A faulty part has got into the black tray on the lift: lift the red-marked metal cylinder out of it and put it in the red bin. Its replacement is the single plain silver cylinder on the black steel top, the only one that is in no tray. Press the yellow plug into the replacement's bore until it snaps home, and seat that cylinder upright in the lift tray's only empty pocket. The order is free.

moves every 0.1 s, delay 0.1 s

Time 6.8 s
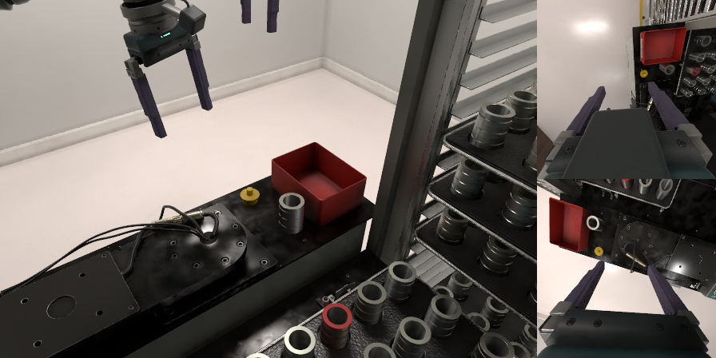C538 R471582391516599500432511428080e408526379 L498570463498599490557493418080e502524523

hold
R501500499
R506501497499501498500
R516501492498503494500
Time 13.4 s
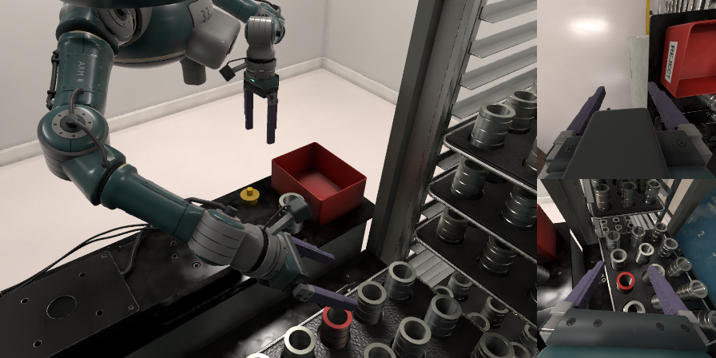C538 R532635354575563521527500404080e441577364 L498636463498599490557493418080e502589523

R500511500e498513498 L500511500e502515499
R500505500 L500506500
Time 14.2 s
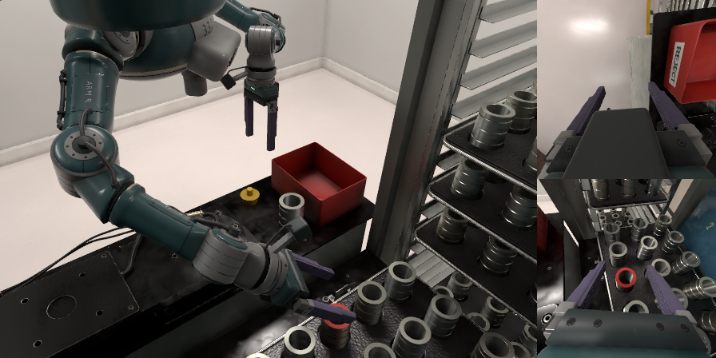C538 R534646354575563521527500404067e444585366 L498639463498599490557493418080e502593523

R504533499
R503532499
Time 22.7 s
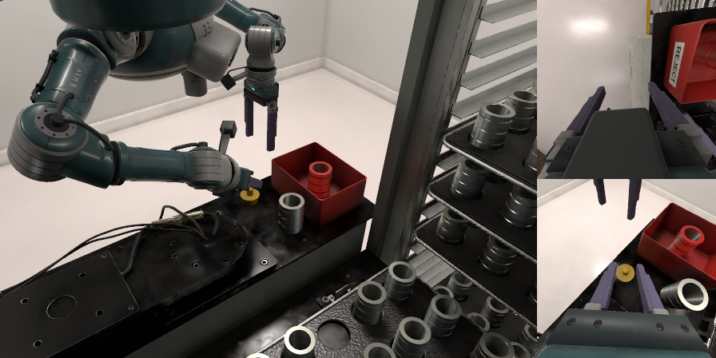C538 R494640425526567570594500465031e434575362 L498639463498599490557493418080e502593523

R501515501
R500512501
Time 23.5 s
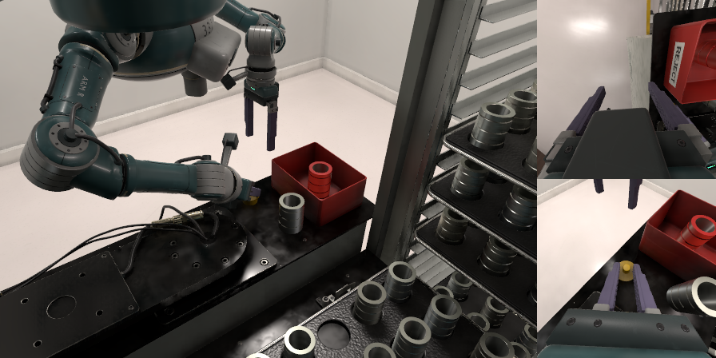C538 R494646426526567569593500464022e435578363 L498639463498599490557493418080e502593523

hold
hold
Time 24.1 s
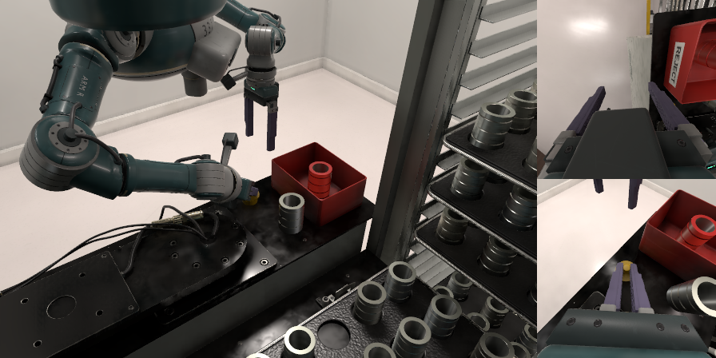C538 R494646426526567569593500465012e435578363 L498639463498599490557493418080e502593523

R504479496500501500500
R512468489500505500500
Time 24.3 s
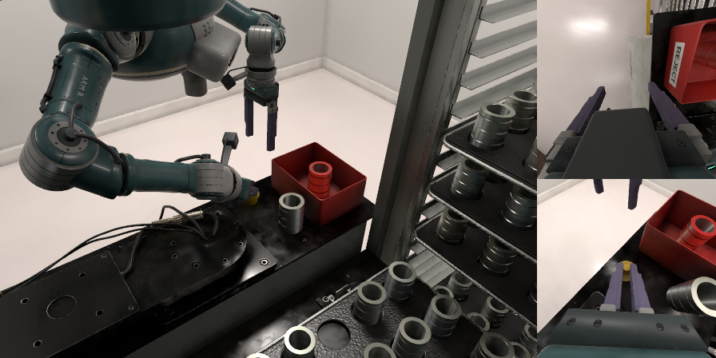C538 R495643425526567569593500464012e435575362 L498639463498599490557493418080e502593523

R520462482500509500500
R528462476500512500500
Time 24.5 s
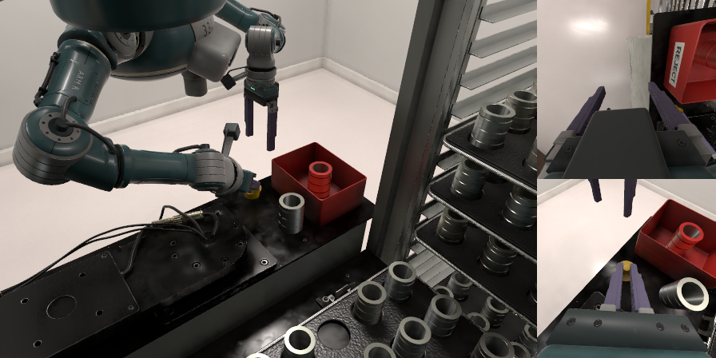C538 R499634421531567567591500458012e434571361 L498639463498599490557493418080e502593523

R533466472501513499500
R536474469501512499500
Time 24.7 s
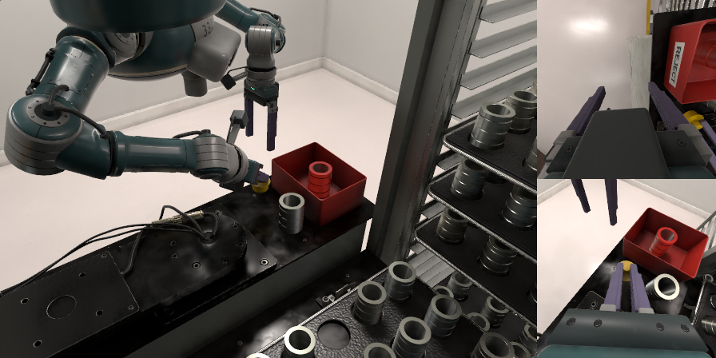C538 R503628417535567565588500452012e433568361 L498639463498599490557493418080e502593523

R535483469500510500500
R525498478500507500500
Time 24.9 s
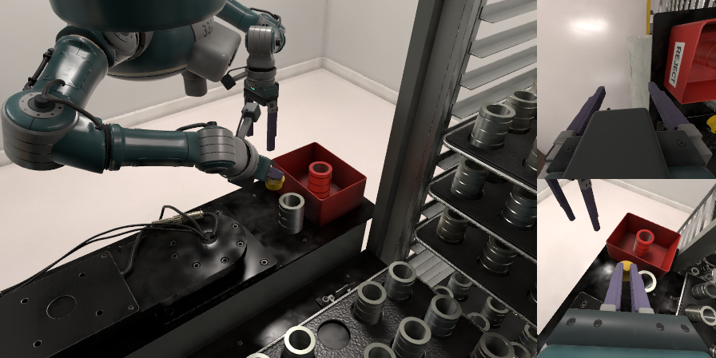C538 R511623410541567562584500445012e435569361 L498639463498599490557493418080e502593523

R513511488
R504512496
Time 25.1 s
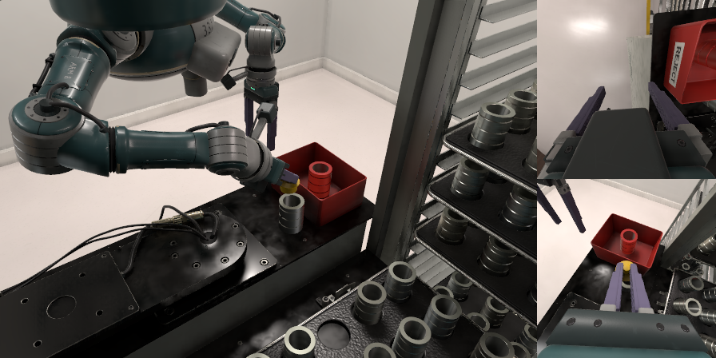C538 R515624406543567561581500442012e436571361 L498639463498599490557493418080e502593523

R501505499
hold
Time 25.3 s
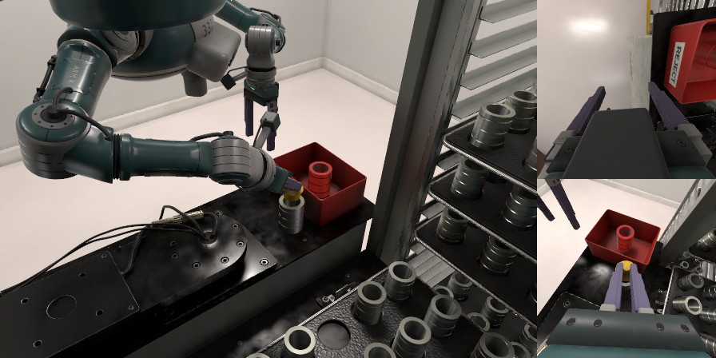C538 R516626406543567560581500442012e437572361 L498639463498599490557493418080e502593523

hold
hold
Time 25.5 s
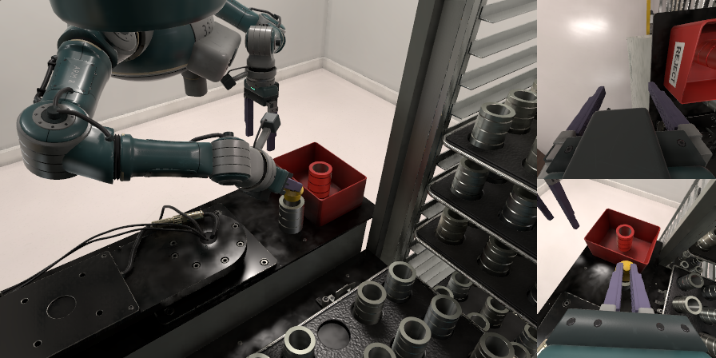C538 R516626406544567560581500441012e437571361 L498639463498599490557493418080e502593523

R500504500
R500507500
R500507500
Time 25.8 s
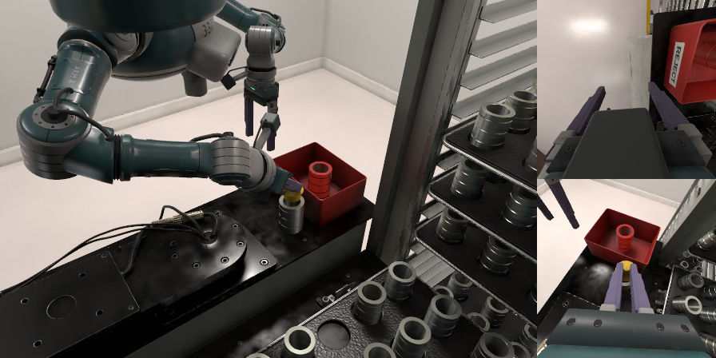C538 R516627406543567560581500442012e437572361 L498639463498599490557493418080e502593523

R500506500
R500505500
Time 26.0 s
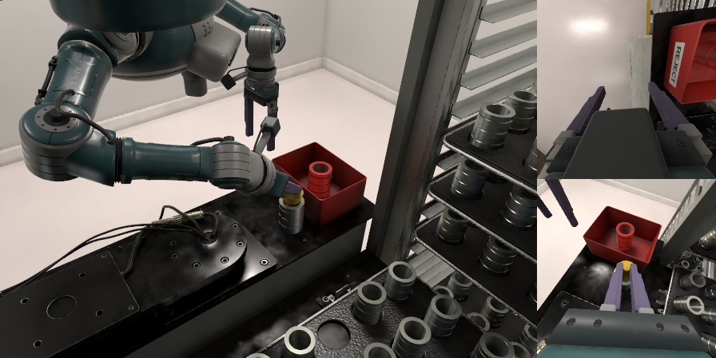C538 R516628406544567560581500441012e437573361 L498639463498599490557493418080e502593523

R500505500
hold
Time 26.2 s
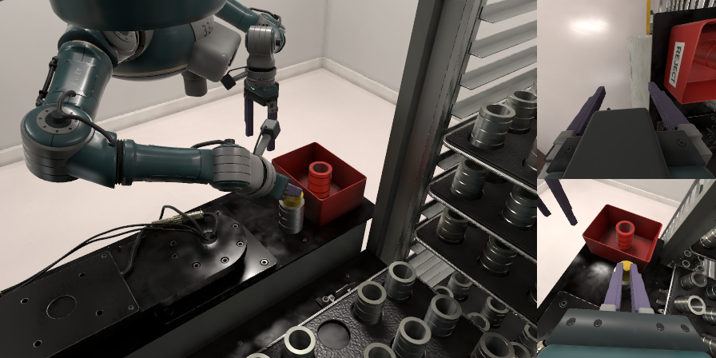C538 R516629406543567560581500442012e437573361 L498639463498599490557493418080e502593523

hold
hold
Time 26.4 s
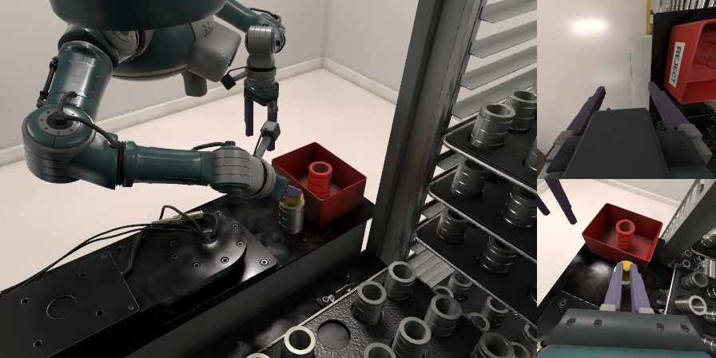C538 R516630406543567560581500442012e437573361 L498639463498599490557493418080e502593523

R500504500
R500508500
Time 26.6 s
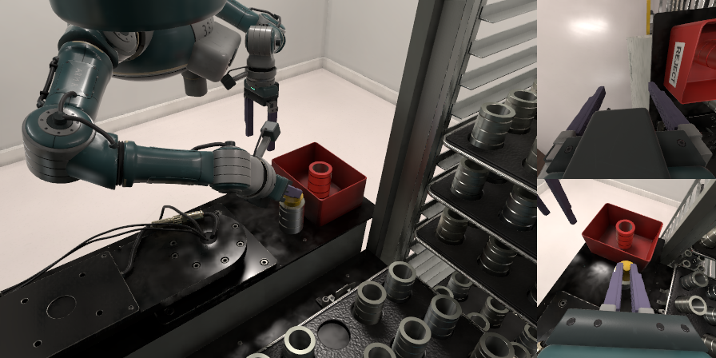C538 R516630406543567560581500442012e437573362 L498639463498599490557493418080e502593523

R500511500
R500512500
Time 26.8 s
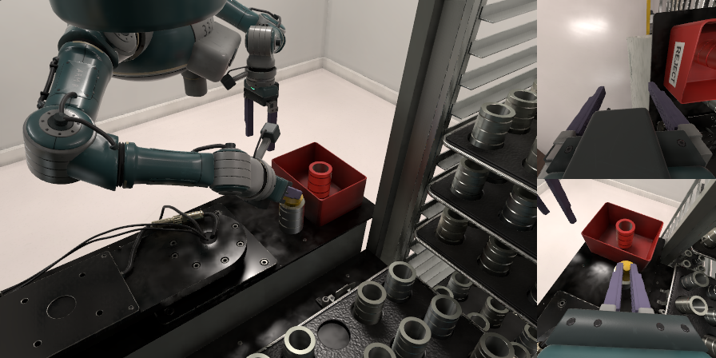C538 R516631406544567561581500442012e438574362 L498639463498599490557493418080e502593523

R499513500
R500514500
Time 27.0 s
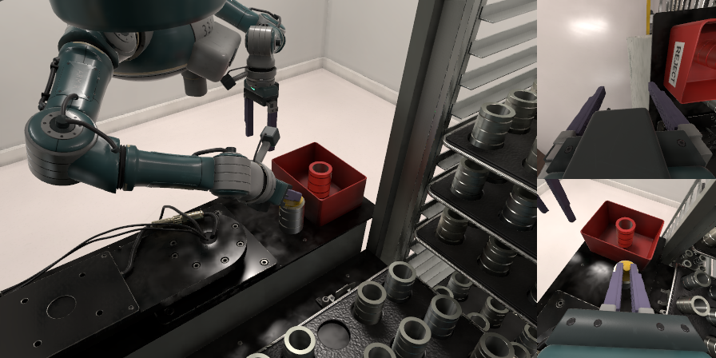C538 R516633406544566561581500442012e438575362 L498639463498599490557493418080e502593523

R499511500
hold
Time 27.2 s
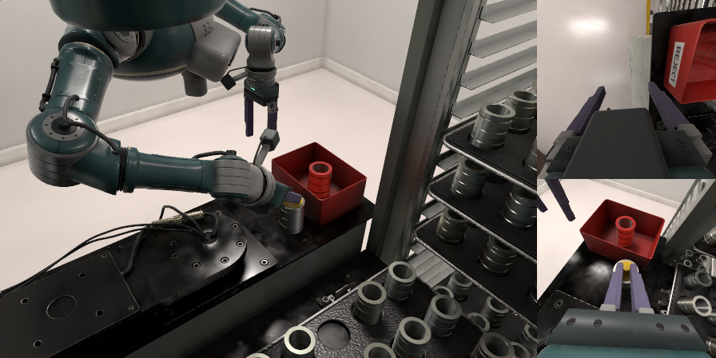C538 R516633406544566561581500442012e438575362 L498639462498599490557493418080e502593523

hold
R499505500
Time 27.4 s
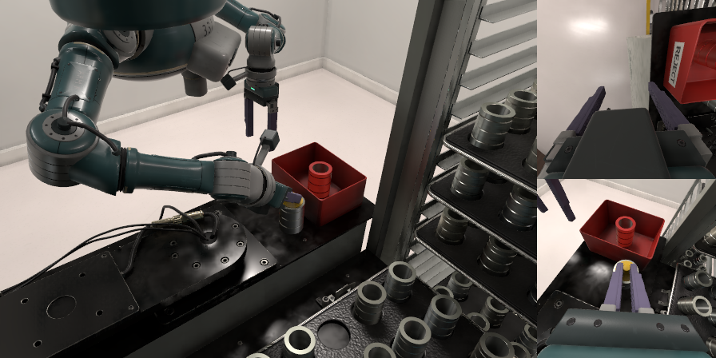C538 R516633406544566561581500442012e438575362 L498639462498599490557493418080e502593523

R499499500
R499496500
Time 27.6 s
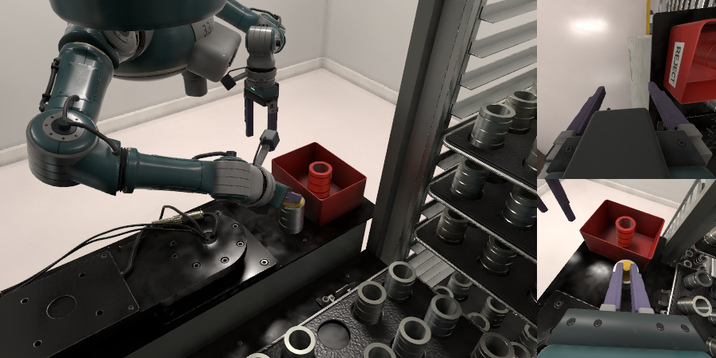C538 R516633406544566561581500442012e437575362 L499639463498599490557493418080e502593523

R500494500
R501496500
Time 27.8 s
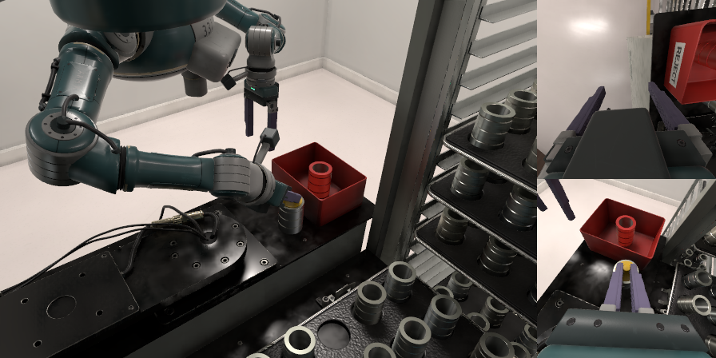C538 R516632406543567560581500441012e437574362 L498639463498599490557493418080e502593523

R501501500
R500504500
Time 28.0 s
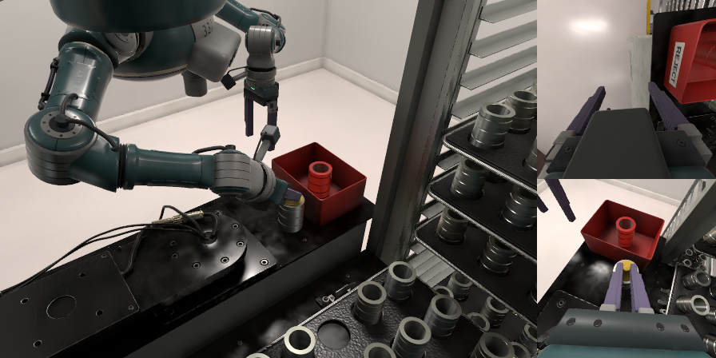C538 R516632406543567560581500442012e438574362 L498639463498599490557493418080e502593523

R500503500
hold
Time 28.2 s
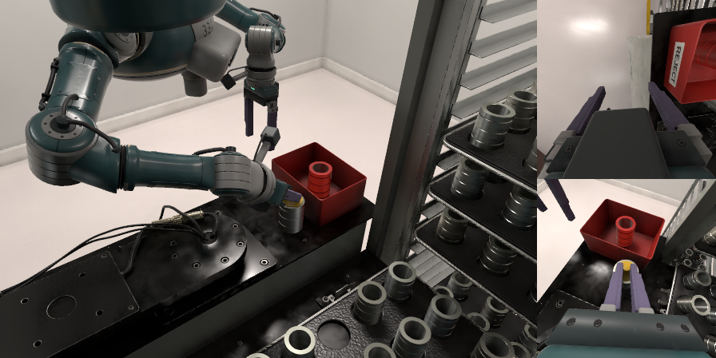C538 R516633406543567560581500442012e438575362 L498639463498599490557493418080e502593523

hold
R500500500500500500540
R500500500500500500540
R500500500500500500540
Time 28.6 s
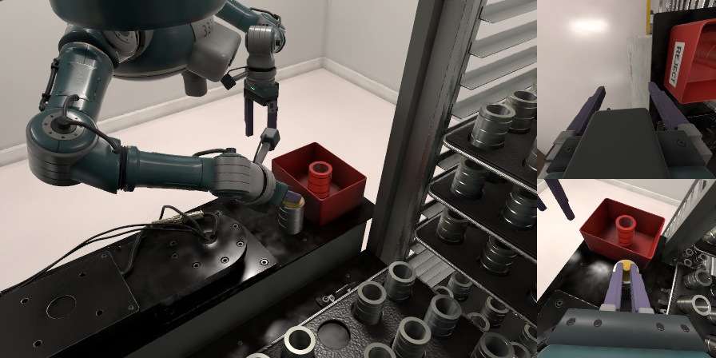C538 R516633406543567560581500441012e438575362 L498639463498599490557493418080e502593523

R500500500500500500540
R500500500500500500540
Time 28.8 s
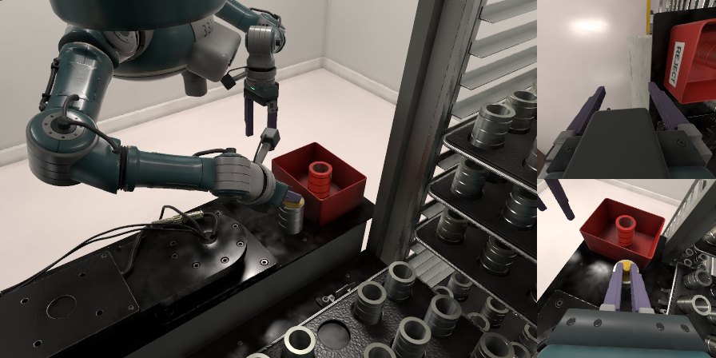C538 R516633406544567560581500441026e438575362 L498639463498599490557493418080e502593523

R500500500500500500540
R500500500500500500533
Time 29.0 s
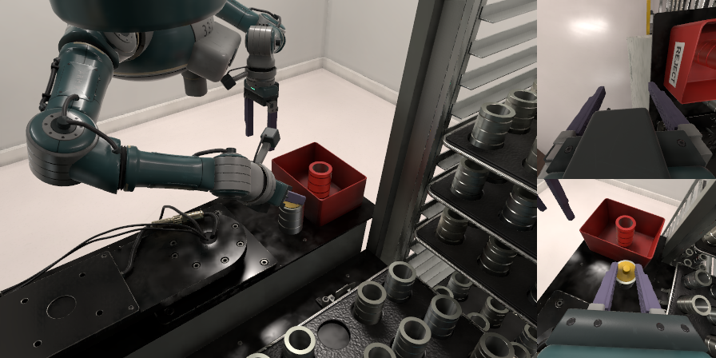C538 R516633406544567560581500441044e438575362 L498639463498599490557493418080e502593523

hold
hold
